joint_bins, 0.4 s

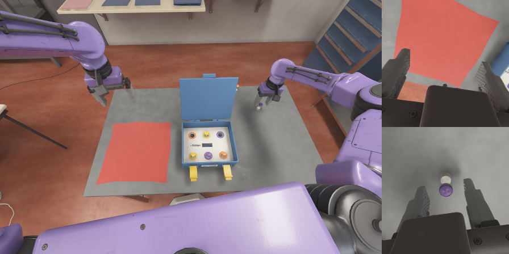R joints 100 57 51 70 -52 -75 36, 551 -468 56, 0 0 -100, -14 -99 0, 50. L joints 151 7 15 99 1 -65 38, 513 184 255, 0 0 -100, 0 -100 0, 94. Torso joints 837. Base. Head -10 60. Camera 116 -12 676, 49 -9 -87, -17 -98 0

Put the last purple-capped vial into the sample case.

125 126 127 126 128 132 126 136 128 128 128 128 128 128 128 255 128 128 128 128 128 128
